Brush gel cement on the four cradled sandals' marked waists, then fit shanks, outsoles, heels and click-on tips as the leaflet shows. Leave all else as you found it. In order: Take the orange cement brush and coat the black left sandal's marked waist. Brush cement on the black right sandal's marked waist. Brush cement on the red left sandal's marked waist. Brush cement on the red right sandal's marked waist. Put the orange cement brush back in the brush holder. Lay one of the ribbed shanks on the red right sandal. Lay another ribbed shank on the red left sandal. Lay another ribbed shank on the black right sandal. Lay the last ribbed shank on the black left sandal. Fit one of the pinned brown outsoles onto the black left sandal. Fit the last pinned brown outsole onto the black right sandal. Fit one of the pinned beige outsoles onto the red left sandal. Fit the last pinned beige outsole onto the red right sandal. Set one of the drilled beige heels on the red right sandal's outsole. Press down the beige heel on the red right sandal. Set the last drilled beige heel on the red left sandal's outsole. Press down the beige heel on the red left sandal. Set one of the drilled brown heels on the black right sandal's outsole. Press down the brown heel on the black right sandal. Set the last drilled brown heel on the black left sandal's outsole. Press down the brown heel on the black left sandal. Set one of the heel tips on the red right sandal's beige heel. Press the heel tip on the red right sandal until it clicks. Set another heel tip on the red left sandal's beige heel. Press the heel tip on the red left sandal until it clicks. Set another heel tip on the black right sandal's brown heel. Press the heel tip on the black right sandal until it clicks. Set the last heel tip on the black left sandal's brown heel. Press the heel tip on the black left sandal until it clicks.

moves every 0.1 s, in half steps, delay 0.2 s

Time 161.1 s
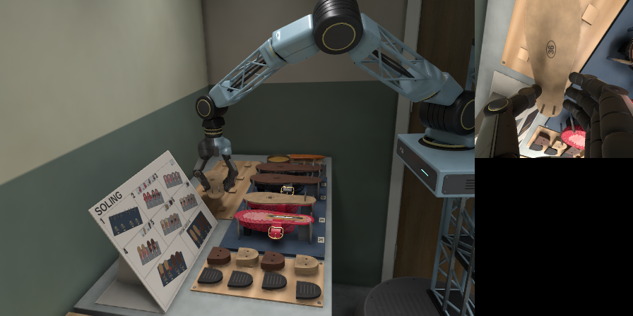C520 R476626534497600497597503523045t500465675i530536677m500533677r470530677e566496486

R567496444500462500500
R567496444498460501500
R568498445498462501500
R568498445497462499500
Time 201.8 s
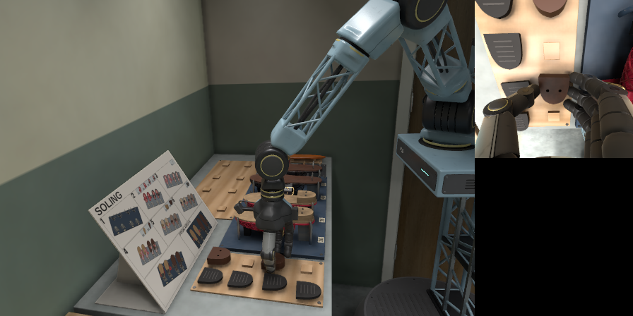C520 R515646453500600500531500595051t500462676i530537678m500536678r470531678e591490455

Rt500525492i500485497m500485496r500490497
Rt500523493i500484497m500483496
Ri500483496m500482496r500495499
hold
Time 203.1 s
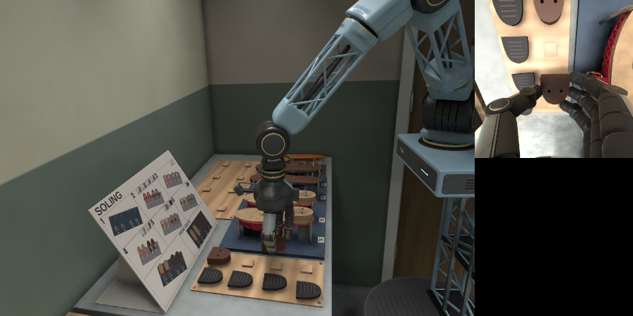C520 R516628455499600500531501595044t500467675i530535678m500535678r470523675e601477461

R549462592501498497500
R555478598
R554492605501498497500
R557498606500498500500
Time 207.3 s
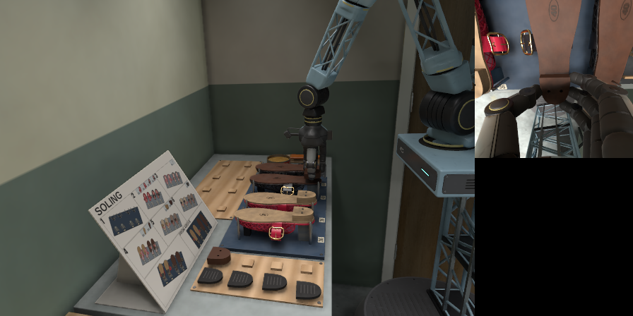C520 R560627553501600503531497595046t500466675i530536678m500536678r470523675e603459511

hold
hold
hold
hold
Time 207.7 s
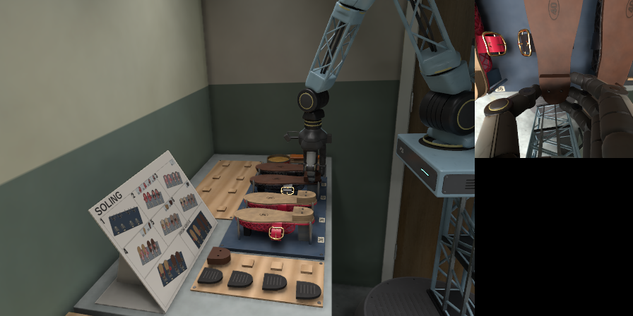C520 R560628553501600503531496595047t500466675i530536678m500536678r470523675e602459511

hold
Rt500511497i500491498m500490498r500499499
Rt500501500i500499500m500499500r500499500
Rt500499500i500501500m500501500r500501500
hold
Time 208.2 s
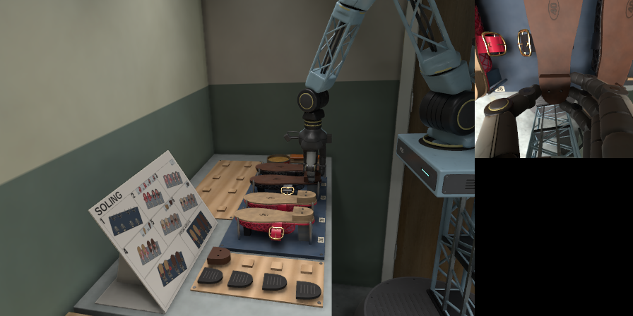C520 R560628553501600504531496595048t500465675i530537678m500537678r470523675e602459511

Rt500499500i500501500m500501500r500502500
Rr500502500
Rt500495500i500504500m500504500r500506501
Rt500491500i500508500m500508500r500515502
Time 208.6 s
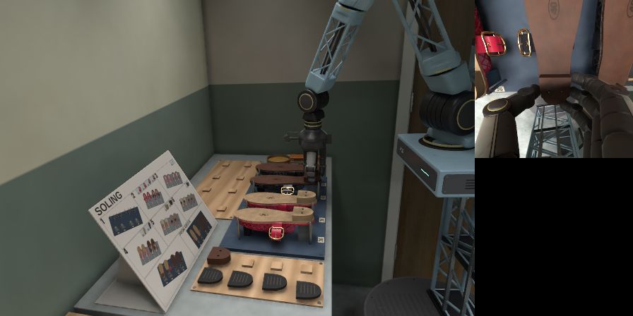C520 R560629553501600503531497595052t500463675i530539678m500539678r470524675e601460511

Rm500507500r500516502
Rt500495500i500503500m500503500
Ri500499500m500499500r500506501
Ri500497500m500497500r500503501
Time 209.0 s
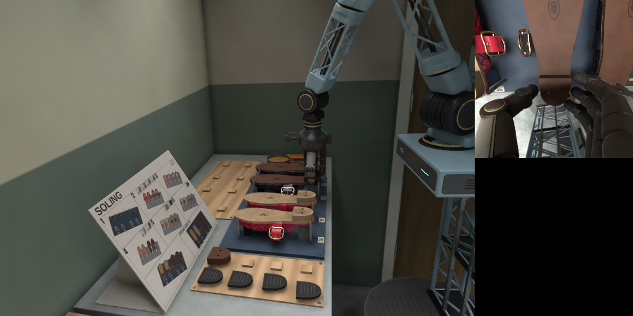C520 R560629553501600503530497595066t500456675i530545678m500545678r470538677e601460511

Rm500498500
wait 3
R500498500
R500496500
R500488500
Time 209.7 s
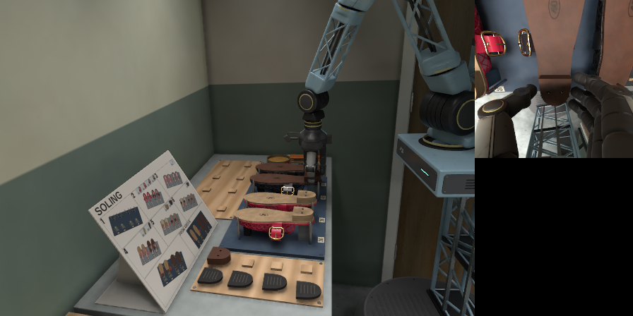C520 R560629553501600503530497595064t500455675i530543678m500543678r470542678e601460511

R500480500
R500474500
R500474500
R500478500
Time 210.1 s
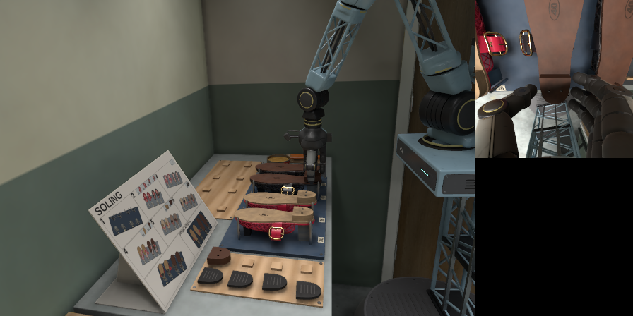C520 R560626553501600503530497595064t500455675i530543678m500543678r470542678e605458510

hold
R500494500
hold
hold
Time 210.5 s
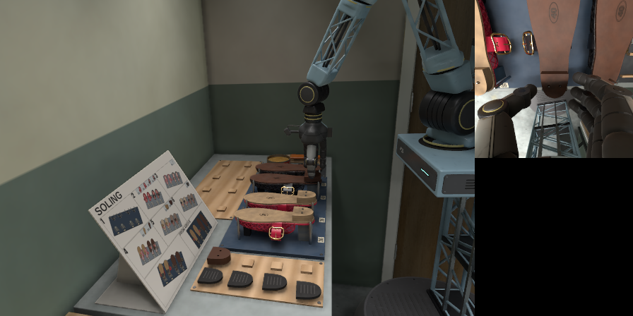C520 R560623553501600503530497595064t500455675i530543678m500543678r470542678e608457510

hold
hold
Rt500503500i500497500m500496500r500496500
Rt500507500i500493500m500493500r500493500
R498500501t500510500i500490500m500490500r500490500
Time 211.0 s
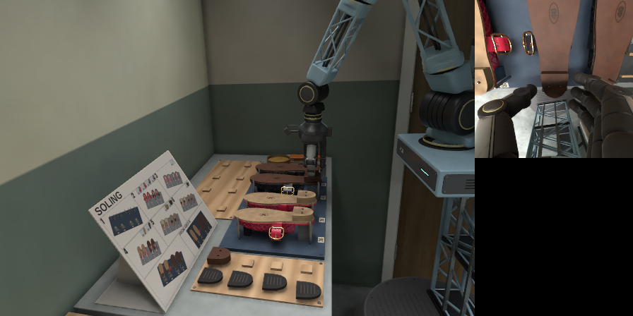C520 R560623553501600503530497595064t500456675i530543678m500543678r470542678e608457510

R496500502t500512500i500488500m500489500r500489500
R495500503498498501500t500511500i500488500m500488500r500488500
R495500503498496501500t500511500i500488500m500488500r500488500
R495500503498496501500t500511500i500489500m500489500r500494500
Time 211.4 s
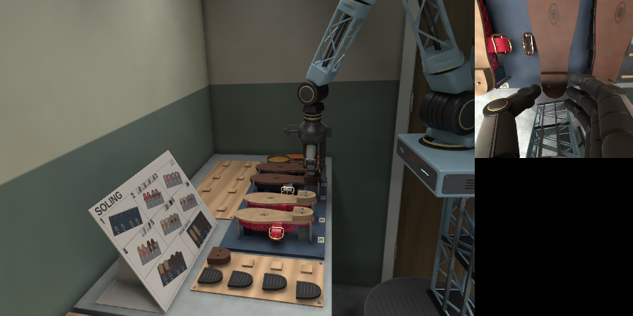C520 R560623553501600503530497595040t500467676i530530678m500531678r470530678e607457510

R495500503t500504500i500495500m500494500r500494500
R495500503498498501500t500504500i500496500m500496500r500496500
R495500503497496499500m500498499r500498499
R495500503t500510497i500494498m500494498r500495498
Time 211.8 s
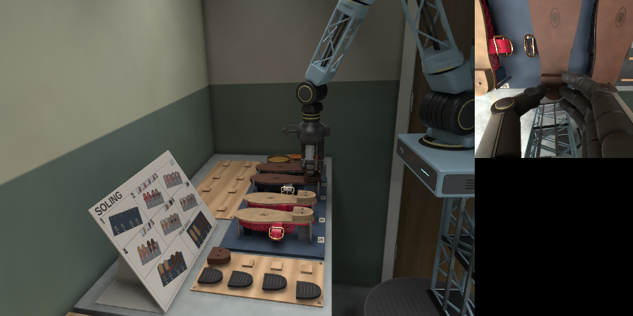C520 R558623554500600502528498596023t500475676i530521678m500521678r470521678e607457511

R495502503498498501500t500502500i500499500m500499500r500499500
R495502503498498501500t500504499i500498500m500498500r500498500
R497506504498498501500t500508497i500495499m500496499r500494499
R496512502498498501500t500498501i500501500m500501500r500501500
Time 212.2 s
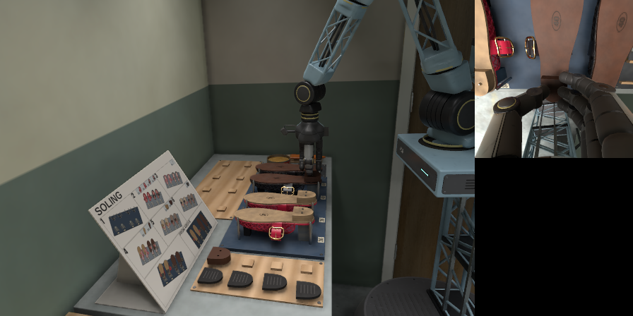C520 R557623554500600501526499597015t500480675i530518678m500518678r470519678e606457513

R498520501
R498526501i500504501
R499534498m500505502r500505502
R500536500t500496502m500506503
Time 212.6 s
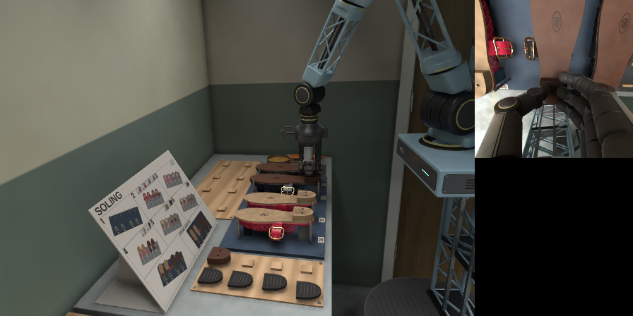C520 R557625555500600500525500597011t500481674i530519678m500516676r470516676e603458514

R501538502t500495503r500505502
R500538500m500505502
R502538499t500499501i500498499m500502501r500502501
Rt500502500i500496499m500500501r500499501
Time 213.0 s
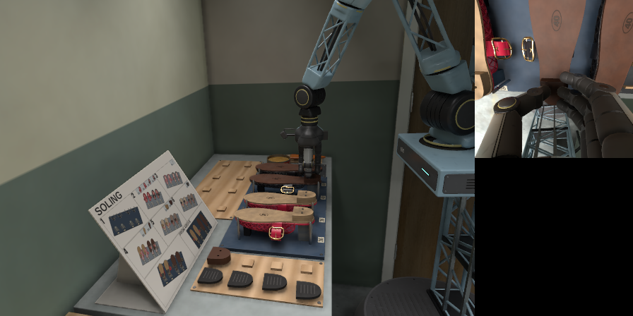C520 R557626555499600499525501597011t500482673i530519678m500517676r470517676e602459515

Rt500506499i500495498m500497500r500497500
Rt500510498i500494498m500495500r500495500
Rt500512496i500494498m500494499r500494499
hold
Rt500508498i500501500m500497500r500497500
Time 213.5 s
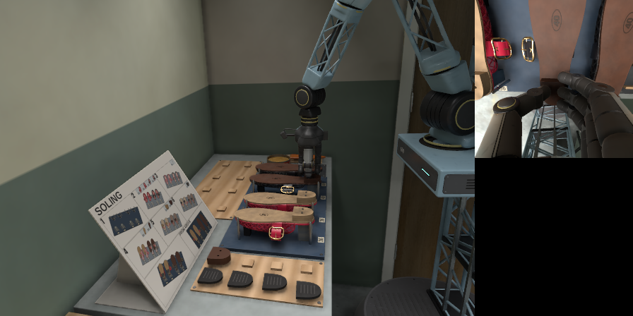C520 R557627555499600499525501597011t500483673i530514676m500517676r470517676e602459515

R500532496t500488503i500516503m500512503r500512503
R499522494t500467505i500530503m500529504r500529504
R500508496t500461505i500530502r500528504
R500490496t500455505i500525500m500532505r500532504
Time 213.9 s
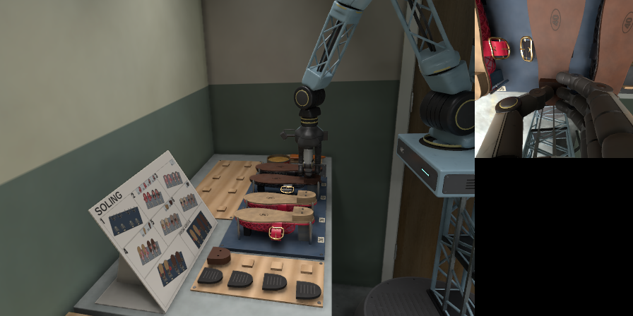C520 R557627555500600500525500597005t500488670i530519677m500516674r470516674e601460514

R497472495500498500500t500457503m500535502r500534502
R484458483t500484501m500518500r500514500
R469456464t500499501m500504500r500503500
R452472444t500506500m500495500r500496500
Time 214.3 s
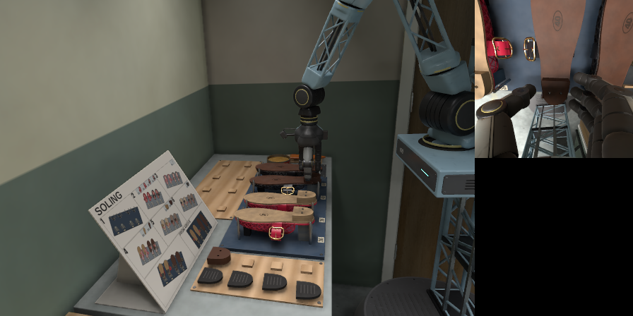C520 R556623554500600500525500597085t500444675i530548678m500552678r470552678e606457513

R436486427t500506500r500496500
R426496417
R423500412
R422502410m500499500
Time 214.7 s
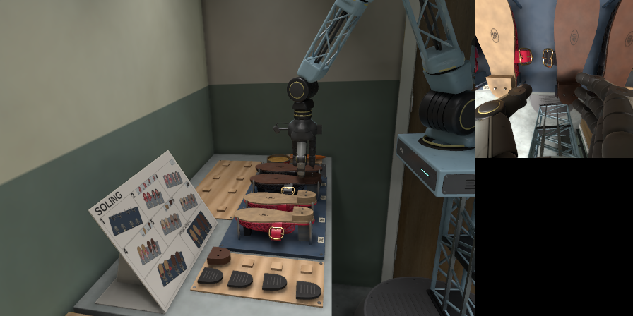C520 R546618542500600500525500597081t500447676i530549678m500551678r470551678e606458504

R424500409e474526443
R422502410
R423504412
R423506412
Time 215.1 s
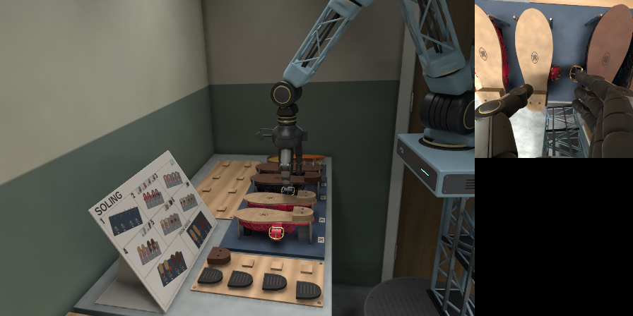C520 R531618524500600500525500597079t500448676i530549678m500550678r470550678e601463493

R423508412
R423510412
R422512410
R423510412
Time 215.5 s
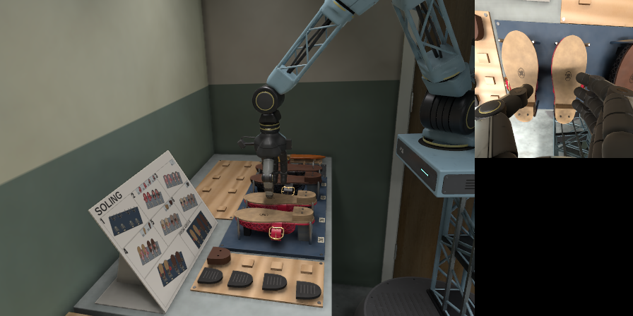C520 R515619506500600500525500597079t500448676i530549678m500550678r470550678e594471483

R423510412
R423510412
R423512412
R425514411
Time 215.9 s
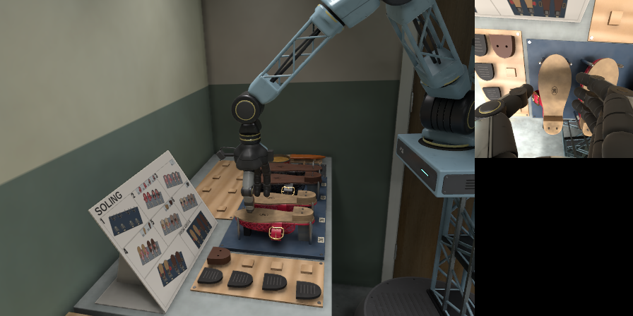C520 R500621488501600500525500597079t500448676i530549678m500550678r470550678e587480473

R427516414
R433528425
R445546439
R461558457
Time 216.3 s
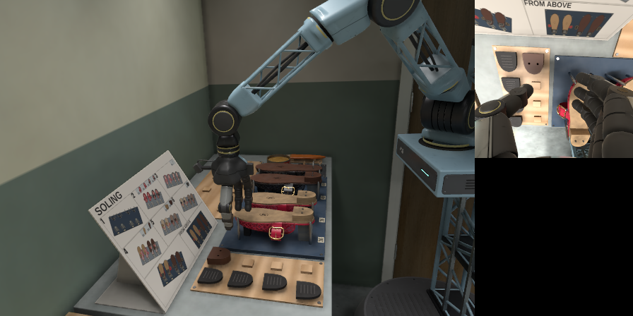C520 R485624470501600500525500597079t500448676i530549678m500550678r470550678e579492466

R478558476
R490542490
R496524497
hold
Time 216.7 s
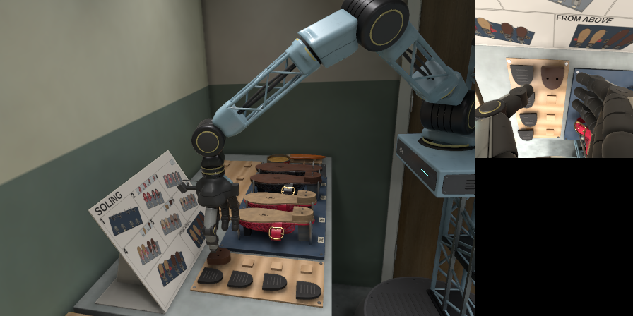C520 R478635462501600500525500597079t500448676i530549678m500550678r470550678e573502462

R501502502
hold
hold
R500500500
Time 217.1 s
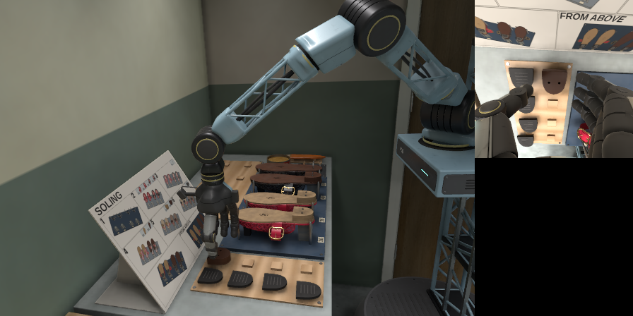C520 R477637462500600500525500597079t500448676i530549678m500550678r470550678e573502462

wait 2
R500502500t500504500i500496500m500496500r500497500
R500506500t500505500i500495500m500495500r500495500
R501516502t500505500m500495500r500495500
R503526501t500505500i500495500m500495500r500495500
R503534501t500505500i500495500m500495500r500495500
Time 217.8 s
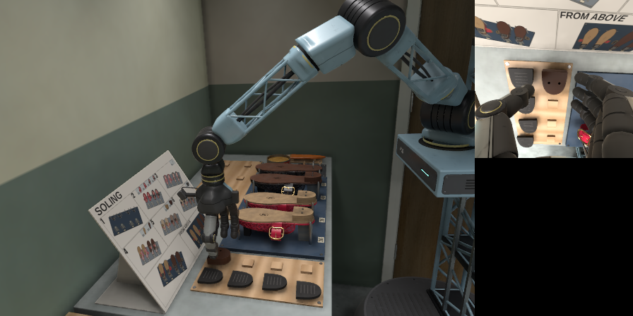C520 R477638462500600500525500597071t500452676i530545678m500546678r470546678e572503462

R500534500t500501500i500500501m500499500r500499500e492522489
R500530500t500507500i500497500m500497500r500496500e493520490
R500522500t500501500i500499500m500499500r500499500
R500510500t500504500i500497500m500498500r500498500
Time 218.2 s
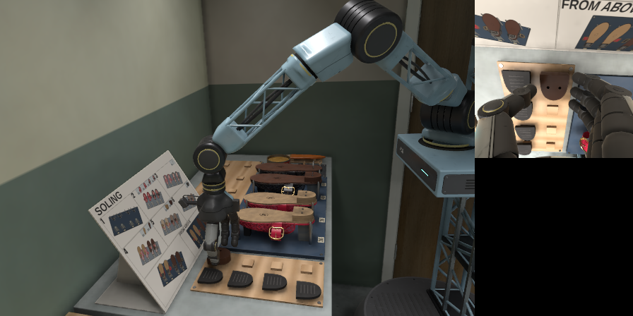C520 R478645462500600500525500597064t500455676i530543678m500543678r470543678e571507461

Rt500500501i500499500
R500500500t500500501
Rt500499500
hold
Rt500504499i500497500m500496500r500496500
Rt500508500i500493500m500493500r500493500
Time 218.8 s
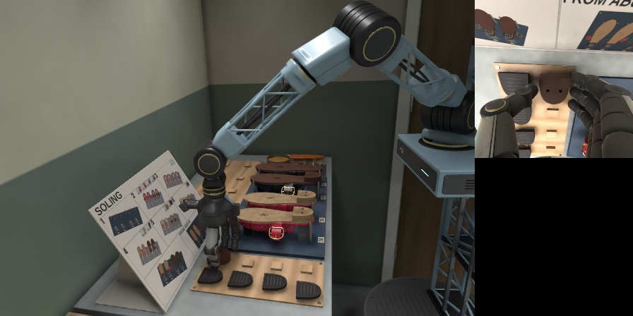C520 R478646462500600500525500597060t500457676i530540678m500541678r470541678e570508461

Rt500511500i500490500m500490500r500490500
Rt500502500i500499500m500499500r500499500
Rt500509498i500496499m500496499r500497499
Rt500518495i500491498m500491498r500494498
Rt500523492i500487497m500488497r500490497
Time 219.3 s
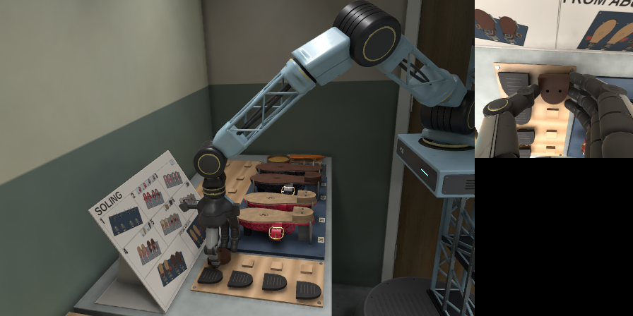C520 R478646462500600500525500597051t500462676i530536678m500536679r470534678e570508461

Rt500521493m500487497
Rt500522493i500483496m500483496r500492498
Rt500520494m500482496
Rt500520494i500482496
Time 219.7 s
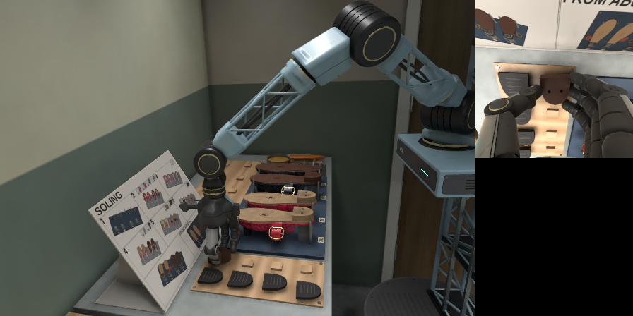C520 R478646462500600500525500597046t500468674i530536678m500536678r470526676e570508461

Rm500482496
R501494502
R501484502
R505466504
R510446510
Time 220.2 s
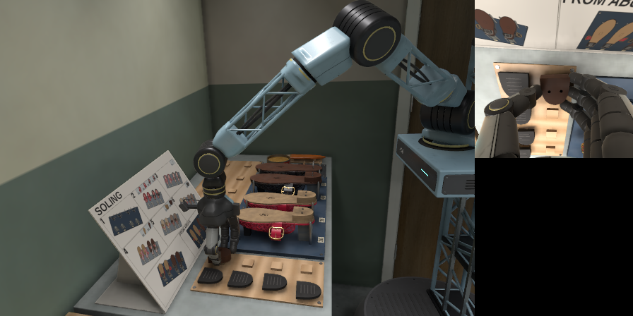C520 R478645462500600500525500597045t500467675i530535678m500535678r470524675e571507461

R518428522
R529418537
R543422554
R555438568
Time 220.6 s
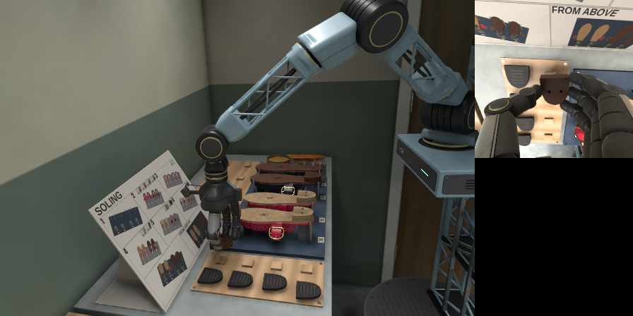C520 R481632466499600499525501597045t500467675i530535678m500535678r470524675e576497464

R564458577
R570476585
R573486590502498499500
R575488594
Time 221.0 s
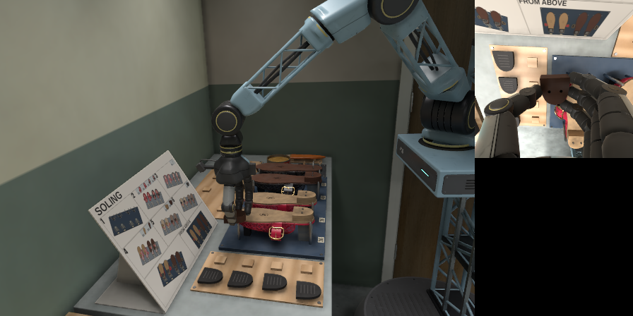C520 R493623481499600499525501597045t500467675i530535678m500535678r470524675e585483472

R575488594
R574490592
R576490591
R576490591
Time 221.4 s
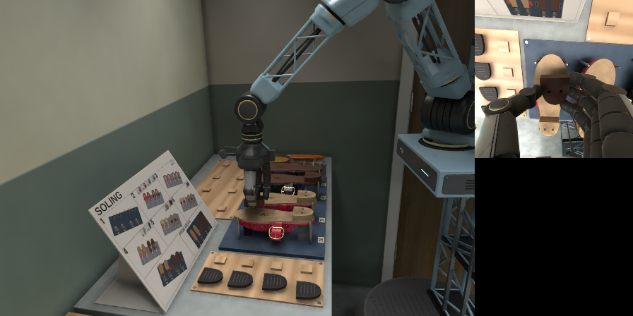C520 R508621500499600500524501597045t500467675i530535678m500535678r470524675e592473481

R576490591
R574490592e530468543
R574492592e527472542
R574494592501500497500
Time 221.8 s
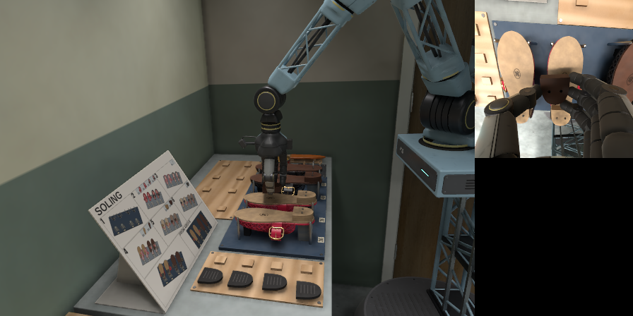C520 R523619518499600500524500597045t500467675i530535678m500535678r470524675e598465492

R574496592
R574498592
R576500591
R576500591
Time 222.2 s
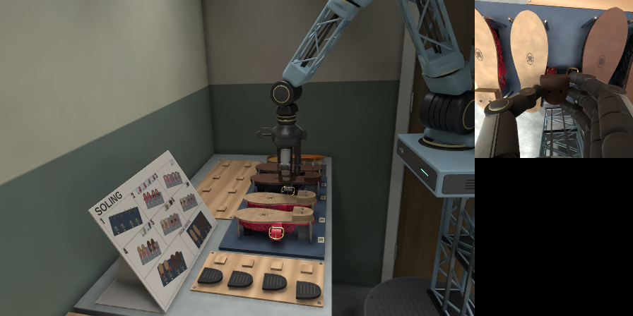C520 R538618536500600500524500597045t500467675i530535678m500535678r470524675e603460502

R574500592
R574498592
R574500592
R576500591
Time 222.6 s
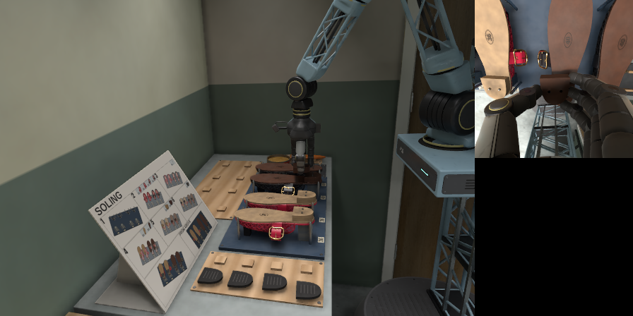C520 R553618555500600500523500597045t500467675i530535678m500535678r470524675e608456512

R573500590
R571502587
R561504576
R547508559
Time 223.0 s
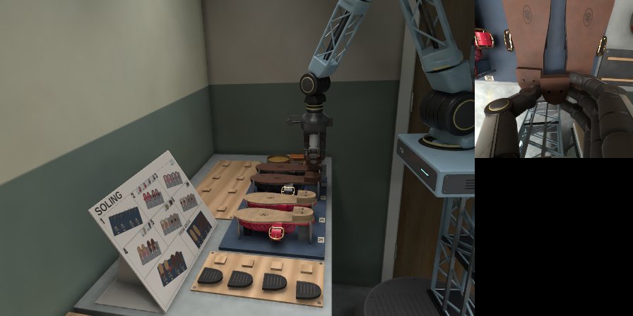C520 R568618573500600500523500597045t500467675i530535678m500535678r470524675e611455523

R529508537
R514506518
R505504504500500500500
hold
